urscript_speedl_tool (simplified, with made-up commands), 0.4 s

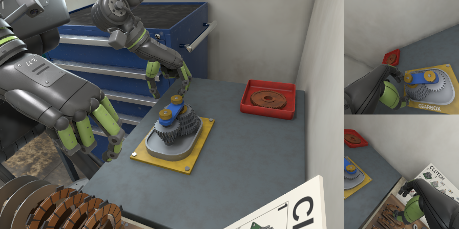R -132 218 250, 1 100 1, 97 0 -24, 44, tips 15 17 125, 24 76 126, 6 76 125, -10 40 66, -22 39 60. L -32 300 525, -1 100 0, -100 -1 -8, 43, tips 15 -17 124, 23 -75 125, 6 -76 125, -10 -40 66, -22 -39 60. Base. Camera 410, -5 57 82, 100 8 0

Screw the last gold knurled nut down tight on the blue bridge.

right: speedl(in_tool([-0.001, 0.001, 0.001, 0.00, 0.00, 0.00]), a=5)
right: rq_move(136)
right: set_thumb([0.000, 0.000, 0.000])
right: set_index([0.000, 0.000, 0.000])
right: set_middle([0.000, 0.000, 0.000])
right: set_ring([0.000, 0.000, 0.000])
right: set_little([0.000, 0.000, 0.000])
left: speedl(in_tool([0.058, -0.032, -0.001, 0.00, 0.00, 0.00]), a=5)
left: rq_move(140)
left: set_thumb([0.000, 0.000, 0.000])
left: set_index([0.000, 0.000, 0.000])
left: set_middle([0.000, 0.000, 0.000])
left: set_ring([0.000, 0.000, 0.000])
left: set_little([0.000, 0.000, 0.000])
set_base([0.000, 0.000, 0.000])
